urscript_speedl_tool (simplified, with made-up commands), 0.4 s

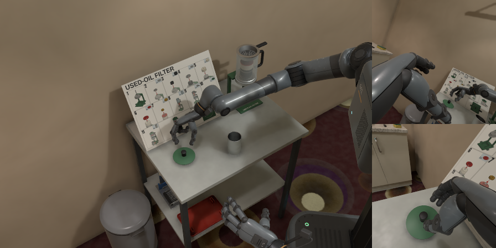R -75 1175 1057, -10 87 -49, -98 -1 18, 44, tips 16 16 124, 26 76 124, 6 77 125, -13 40 67. L 123 987 617, -8 31 95, 93 38 -5, 96, tips 17 13 122, 29 -106 123, 6 -107 125, -18 -107 121. Base. Camera 1978, -4 71 70, 100 6 0

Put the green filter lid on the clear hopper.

right: speedl(in_tool([-0.002, 0.001, 0.084, 0.00, 0.00, 0.00]), a=5)
right: rq_move(138)
right: set_thumb([0.000, 0.000, 0.000])
right: set_index([0.000, 0.000, 0.000])
right: set_middle([0.000, 0.000, 0.000])
right: set_ring([0.000, 0.000, 0.000])
left: speedl(in_tool([0.000, 0.000, 0.000, 0.00, 0.00, 0.00]), a=5)
left: rq_move(0)
left: set_thumb([0.000, 0.000, 0.000])
left: set_index([0.000, 0.000, 0.000])
left: set_middle([0.000, 0.000, 0.000])
left: set_ring([0.000, 0.000, 0.000])
set_base([0.000, 0.000, 0.000])
